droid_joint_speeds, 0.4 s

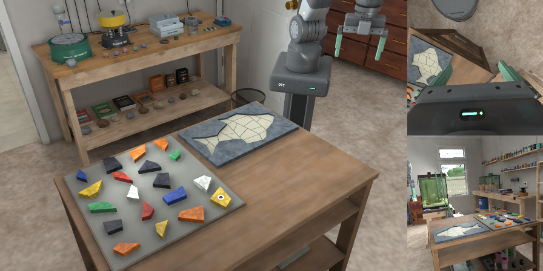R joints -33 21 84 0 75 33, 467 190 280, 0 0 -100, 0 100 0, 110. Torso joints 483. Base. Camera 1645 95 719, -78 -29 -56, -33 94 -3

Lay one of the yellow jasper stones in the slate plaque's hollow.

[0.00, 0.00, 0.00, 0.00, 0.00, 0.00, 0.00, 0.000, -0.047, -0.284, 0.354]
